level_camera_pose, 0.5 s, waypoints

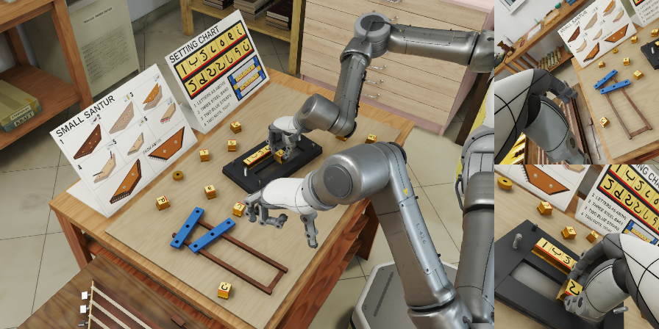R 96 948 1027, 0 100 0, -68 0 73, 20, tips 15 31 134, 26 68 135, 7 68 135, -11 47 60. L 66 689 546, 0 100 0, 86 0 -50, 104, tips 9 10 133, 26 -112 135, 6 -113 135, -11 -43 72. Base. Camera 1843, 0 70 72, 100 0 0
R524737507500600500432500573020t500500500i500500500m500500500r500500500 L517672387500600500586500450104t500500500i500500500m500500500r500500500 B500500500

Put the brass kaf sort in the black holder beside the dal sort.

R524740507500600500432500573006t501522493i499489497m500489496
